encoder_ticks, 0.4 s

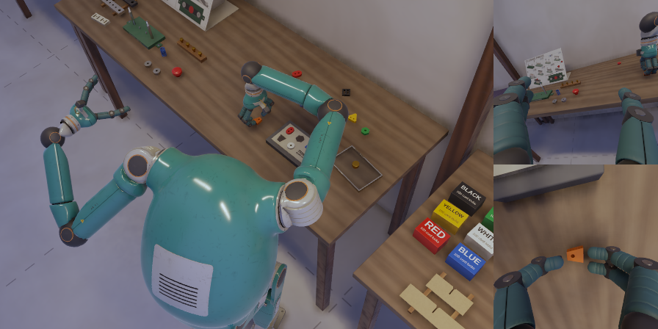R joints 118 27 -70 86 89 -95 -64, 480 76 17, -1 0 -100, -85 53 1, 32, tips 0 -25 130, 12 24 131, -12 24 131. L joints -21 29 89 129 133 -58 28, 262 499 221, 96 -27 -7, -27 -89 -36, 126, tips 0 75 145, 12 -74 147, -12 -74 147. Torso joints 331. Base. Camera -547 -493 1445, 48 30 -82, 41 -91 -10
3388,2360,1256,3029,3056,966,1322,32,0,-25,130,12,24,131,-12,24,131,1809,2376,3059,3518,3556,1385,2363,126,0,75,145,12,-74,147,-12,-74,147,331,0,0,2048

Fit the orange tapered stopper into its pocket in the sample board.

3379,2357,1250,3029,3046,974,1322,32,0,-25,130,12,23,131,-12,24,131,1809,2376,3059,3518,3556,1385,2363,126,0,75,145,12,-74,147,-12,-74,147,331,0,0,2048
